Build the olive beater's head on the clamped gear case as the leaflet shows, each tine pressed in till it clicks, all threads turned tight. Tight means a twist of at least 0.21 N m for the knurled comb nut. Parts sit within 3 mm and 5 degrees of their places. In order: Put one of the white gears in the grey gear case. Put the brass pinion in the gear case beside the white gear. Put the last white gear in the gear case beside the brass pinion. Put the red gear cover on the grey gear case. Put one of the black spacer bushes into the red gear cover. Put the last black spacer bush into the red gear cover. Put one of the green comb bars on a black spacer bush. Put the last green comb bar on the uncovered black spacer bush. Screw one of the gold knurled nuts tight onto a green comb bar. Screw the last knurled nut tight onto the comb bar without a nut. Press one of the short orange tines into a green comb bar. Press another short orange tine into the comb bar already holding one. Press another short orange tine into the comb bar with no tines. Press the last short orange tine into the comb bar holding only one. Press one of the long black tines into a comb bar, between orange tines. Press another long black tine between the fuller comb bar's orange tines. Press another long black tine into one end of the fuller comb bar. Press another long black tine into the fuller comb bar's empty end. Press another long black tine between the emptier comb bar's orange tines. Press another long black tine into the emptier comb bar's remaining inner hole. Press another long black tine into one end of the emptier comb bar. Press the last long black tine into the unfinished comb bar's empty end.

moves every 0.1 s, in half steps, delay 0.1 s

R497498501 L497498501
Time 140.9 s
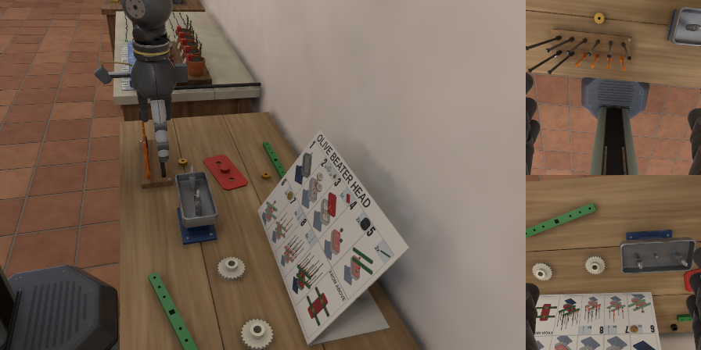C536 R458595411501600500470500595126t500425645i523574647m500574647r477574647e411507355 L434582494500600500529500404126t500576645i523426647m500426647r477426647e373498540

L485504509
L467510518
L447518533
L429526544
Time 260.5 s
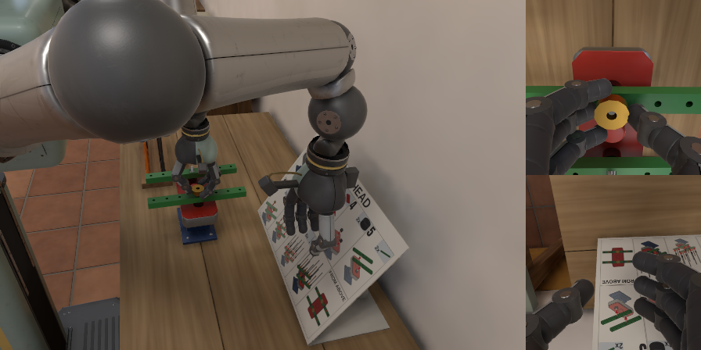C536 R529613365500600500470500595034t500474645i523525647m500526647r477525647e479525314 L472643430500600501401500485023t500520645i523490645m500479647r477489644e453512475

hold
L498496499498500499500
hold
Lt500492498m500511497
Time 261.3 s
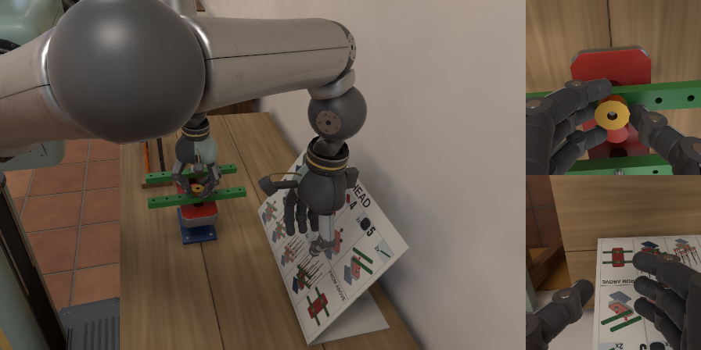C536 R529614365500600500470500595034t500474645i523525647m500526647r477525647e479525314 L472643430500600500401500486026t500522646i523490645m500478647r477489644e452512475

R497498501 L499498502500442500500m500499500
L499498502500402500500t500502499i500496500m500497500r500496500
L497500503500384500500t500506499i500490501m500494500r500492501
L498500504501380498500i500489502m500495500r500490502e513524524
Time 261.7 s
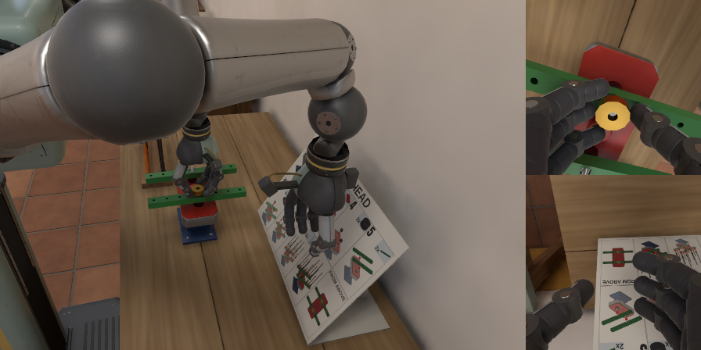C536 R529614365500600500470500595034t500474645i523525647m500526647r477525647e479525314 L473643430499600500421500439029t500524646i523487645m500476647r477486644e454514478

L497500501501382498500i500490501m500498499r500491502
L496498500500382500500t500501500i500494501m500501500
L496498500500380500500m500502500r500497501
L497498501500380500500t500499500e510526520
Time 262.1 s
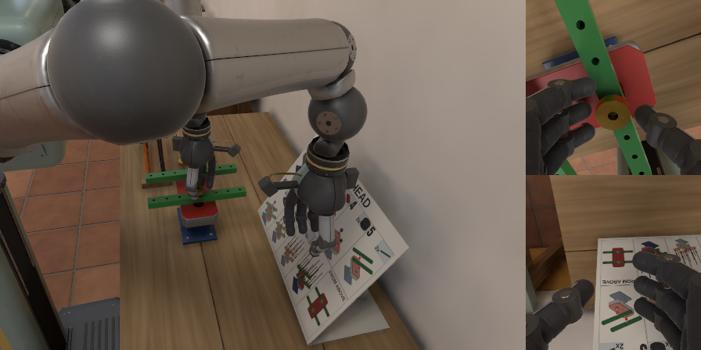C536 R529614365500600500470500595034t500474645i523525647m500526647r477525647e479525313 L472643430499600500498500400036t500528645i523476646m500474647r477477646e457520484

L497500501500382500500
L497500501500380500500r500499500
L497498501500382500500
L498498504503382499500e508524512
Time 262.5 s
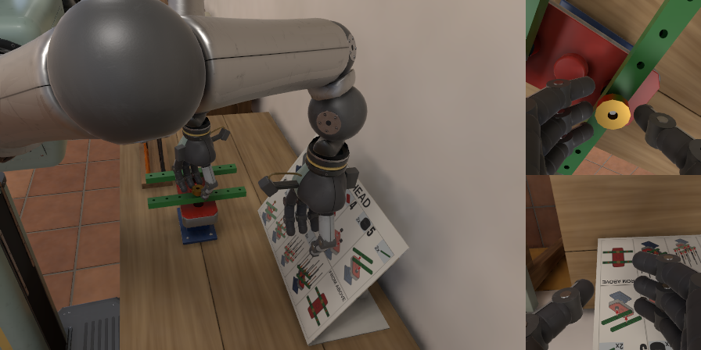C536 R529614365500600500470500595034t500474645i523525647m500526647r477525647e479524313 L472643430499600499577500436035t500527645i523476646m500475647r477476646e459526490

L497500503503380499500
L496500498500380500500
L497500501500380500500e507528514
L498498504501380498500
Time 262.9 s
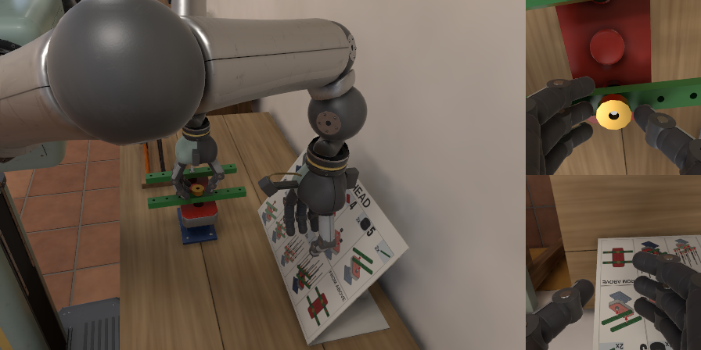C536 R529614365500600500470500595034t500474645i523525647m500526647r477525647e479525313 L473643430500600499598500520035t500527645i523476646m500475647r477475646e461532493

L497498501501382498500
L496500500500380500500e507528510
L497500501500380500500
L497498501500380500500
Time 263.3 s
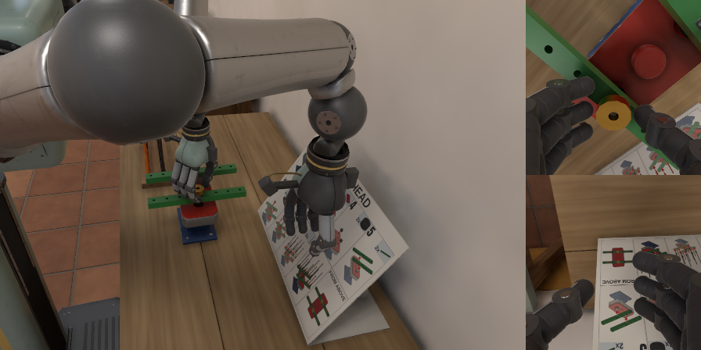C536 R529614365500600500470500595034t500474645i523525647m500526647r477525647e479525313 L473643430500600500545500589035t500527645i523476646m500475647r477475646e462538496

L497498501500382500500e504520506
L497498501501380498500e501496494
L497500501501382498500e501498494
L497498501500382500500
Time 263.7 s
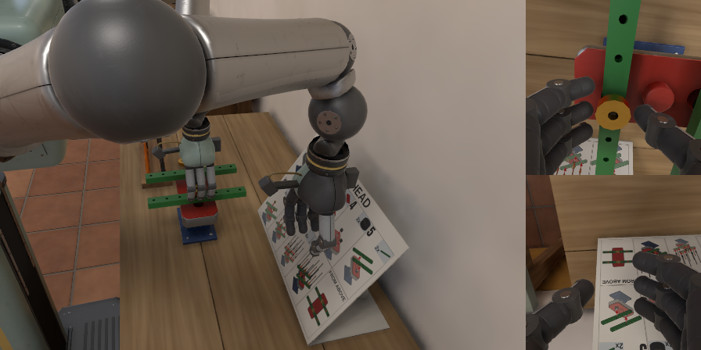C536 R529614365500600500470500595034t500474645i523525647m500526647r477525647e479524313 L473643430500600500459500591035t500527645i523476646m500475647r477475646e463541496

L497498501500380500500e500502500
L497500501500388500500e500496496
L497498501501430498500
hold
